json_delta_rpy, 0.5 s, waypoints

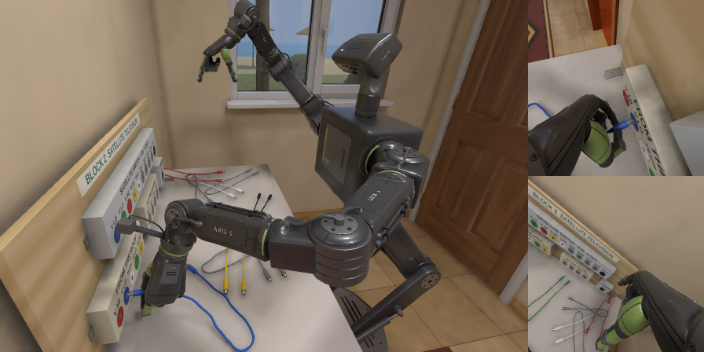R 431 -272 457, 0 0 -100, 100 0 0, 72, tips 15 -12 123, 15 105 124, 6 44 75, -10 40 66, -21 39 60. L 636 241 68, 48 -46 -74, 0 -85 53, 1, tips 20 -34 106, 19 -56 108, 7 -46 62, -10 -43 56, -22 -42 50. Base. Camera 478 693 574, -20 -87 -45, -98 21 3

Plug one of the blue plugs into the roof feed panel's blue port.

{"right": {"thumb": {"thumb_x": -0.2, "thumb_y": 0.3, "thumb_z": 0.1}, "index": {"index_x": -0.1, "index_y": 0.2, "index_z": 0.5}, "middle": {"middle_x": 0.0, "middle_y": 0.0, "middle_z": -0.1}, "ring": {"ring_x": 0.0, "ring_y": 0.7, "ring_z": -0.4}, "little": {"little_x": 0.7, "little_y": -0.2, "little_z": 0.3}}, "left": {"position": {"x": -2.6, "y": -0.1, "z": -7.8}, "rotation": {"roll": 0.5, "pitch": 0.1, "yaw": -5.1}, "grip": 0.00, "thumb": {"thumb_x": 0.6, "thumb_y": -8.1, "thumb_z": -3.9}, "index": {"index_x": 1.1, "index_y": 8.8, "index_z": -5.6}, "middle": {"middle_x": 0.0, "middle_y": 0.0, "middle_z": -0.1}, "ring": {"ring_x": -0.1, "ring_y": -0.3, "ring_z": -0.1}, "little": {"little_x": 0.7, "little_y": 0.8, "little_z": 0.4}}, "base": {"forward": 0.1, "left": 0.0, "turn_left": 0.0}}
